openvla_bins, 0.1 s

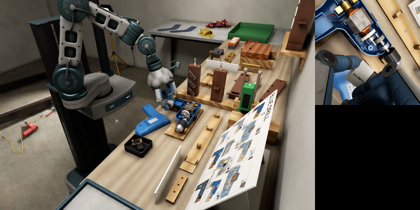R 50 -12 934, 35 86 38, -38 50 -78, 46, tips 0 -30 157, -16 0 121, 0 36 159, 23 0 94. Base. Camera 624, -3 -83 -55

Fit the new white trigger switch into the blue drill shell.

137 122 144 131 133 127 50 128 128 128 128 128 128 128 128 128 128 128 128 128 128 128
